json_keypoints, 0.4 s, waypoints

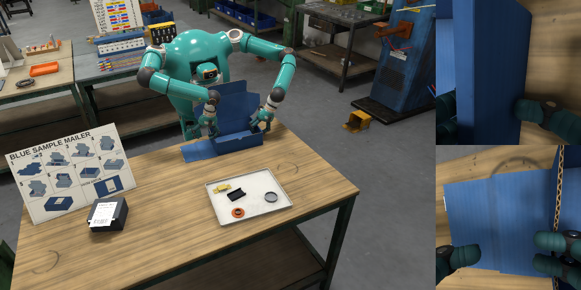R 430 -157 891, -15 -22 -96, 13 96 -24, 45, tips 0 -33 130, 12 29 129, -12 29 129. L 468 117 845, -12 -44 -89, 10 89 -45, 9, tips 0 14 128, 12 -13 130, -12 -13 130. Base. Camera 1585 -542 1739, -75 29 -59, 41 91 -7
{"right": {"points": [448.6, -131.3, 1006.6, 425.8, -188.3, 898.5, 434.5, -126.2, 883.2], "thumb": [0.0, -32.8, 129.6], "index": [11.5, 29.2, 128.9], "middle": [-11.5, 28.6, 128.8]}, "left": {"points": [482.3, 169.9, 952.1, 469.7, 130.4, 838.5, 466.8, 104.4, 851.7], "thumb": [0.0, 13.5, 128.1], "index": [11.5, -13.2, 130.1], "middle": [-11.5, -12.6, 130.5]}, "base": [0.0, 0.0, 0.000]}

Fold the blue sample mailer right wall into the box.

{"right": {"points": [441.9, -123.9, 1013.9, 402.1, -189.5, 914.7, 411.9, -120.8, 892.2], "thumb": [0.0, -32.7, 129.6], "index": [11.5, 34.4, 132.2], "middle": [-11.5, 41.1, 135.3]}, "left": {"points": [482.7, 170.1, 950.9, 469.5, 126.1, 839.6, 467.5, 108.4, 848.7], "thumb": [0.0, 9.5, 126.9], "index": [11.5, -8.3, 127.7], "middle": [-11.5, -7.5, 128.3]}, "base": [0.0, -0.1, 0.000]}
